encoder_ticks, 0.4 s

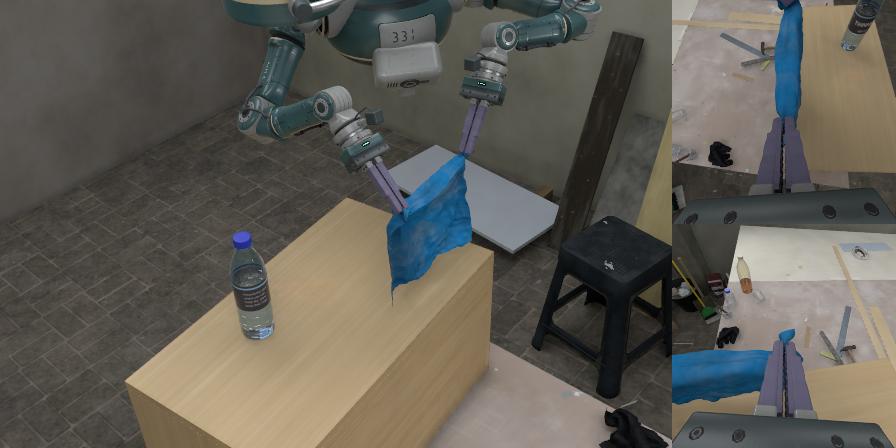R joints 34 37 -26 111 -140 71 15, 479 -157 675, 71 29 -64, 38 -92 0, 2. L joints 72 48 -78 131 -121 64 36, 347 37 675, 41 -48 -77, -76 -65 0, 2. Torso joints 1115. Camera 1634 -569 1549, -78 20 -59, 30 95 -8
2431,2468,1747,3311,451,2858,2221,2,2873,2594,1165,3536,670,2772,2453,2,1115

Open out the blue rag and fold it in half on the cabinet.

2438,2475,1754,3284,470,2843,2199,4,2868,2622,1169,3559,674,2769,2450,4,1115
